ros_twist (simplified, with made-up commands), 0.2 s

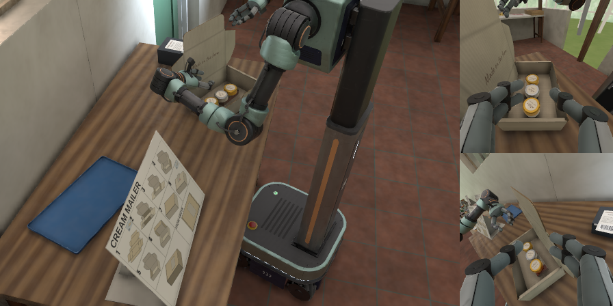R 456 -168 1060, 33 84 -44, 78 -50 -37, 40, tips 0 -29 145, 12 28 147, -12 28 147. L 408 133 972, -12 -90 -42, -99 16 -5, 39, tips 0 29 145, 12 -27 146, -12 -28 146. Base. Camera -346 1292 1944, 34 -63 -70, -85 -52 5

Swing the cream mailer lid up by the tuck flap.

right_twist: {linear: {x: 0.080, y: 0.031, z: 0.050}, angular: {x: 0.47, y: -0.96, z: 0.79}}
right_gripper: {position: 0.039}
right_thumb: {thumb_x: 0.000, thumb_y: 0.000, thumb_z: 0.000}
right_index: {index_x: 0.000, index_y: 0.000, index_z: 0.000}
right_middle: {middle_x: 0.000, middle_y: 0.000, middle_z: 0.000}
left_twist: {linear: {x: 0.188, y: 0.089, z: 0.177}, angular: {x: -0.38, y: 0.17, z: 0.06}}
left_gripper: {position: 0.039}
left_thumb: {thumb_x: 0.000, thumb_y: 0.000, thumb_z: 0.000}
left_index: {index_x: 0.000, index_y: 0.000, index_z: 0.000}
left_middle: {middle_x: 0.000, middle_y: 0.000, middle_z: 0.000}
cmd_vel: {linear: {x: 0.000, y: 0.000}, angular: {z: 0.00}}
